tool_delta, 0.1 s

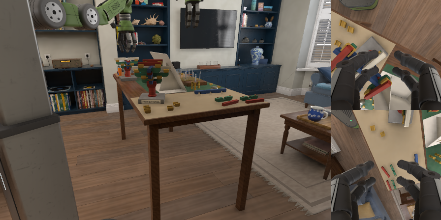R 132 -82 1063, 0 100 -1, -3 1 100, 43, tips 18 -29 147, 18 30 147, -18 29 147, -18 -29 147. L -213 38 1145, 0 100 0, -71 0 70, 28, tips 18 22 147, 18 -22 147, -18 -22 147, -18 22 147. Base. Camera 1158, 0 33 94, 100 1 0

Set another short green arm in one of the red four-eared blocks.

R497498500500500500501t500500500i500499500m500500500r500500500 L499497499500500500501i500499500m500500500r500500500 B523458512
